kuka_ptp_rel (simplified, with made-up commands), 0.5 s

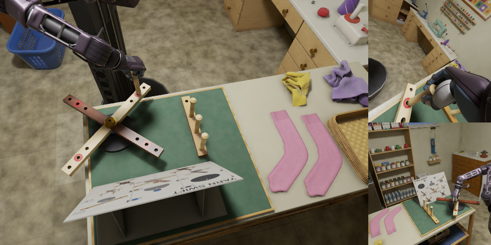R joints 59 129 -81 123 138 -50 -76, 216 -398 1028, 1 0 -100, 67 74 1, 10, tips 13 27 104, 20 49 105, 5 51 104, -9 36 47, -18 35 42. Torso joints 701. Base. Camera 471 -931 1678, -6 51 -86, 98 19 4

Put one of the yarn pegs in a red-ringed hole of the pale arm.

PTP_REL {A1 0.40, A2 -0.77, A3 -1.45, A4 -0.55, A5 -0.25, A6 0.63, A7 -0.70}
GRIP(0.0)
SET_middle({middle_x 0.1, middle_y 1.4, middle_z 0.9})
